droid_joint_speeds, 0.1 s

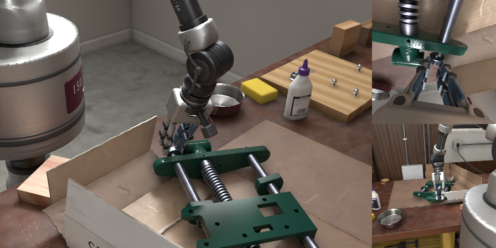R joints 24 57 93 7 51 38, 423 -150 80, -28 24 -93, -90 -39 18, 23. Torso joints 241. Camera 490 -1063 718, -3 84 -54, 100 7 4

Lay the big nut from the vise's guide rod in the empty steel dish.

[-0.01, -0.06, 0.01, 0.00, 0.05, 0.02, 0.87, 0.000]
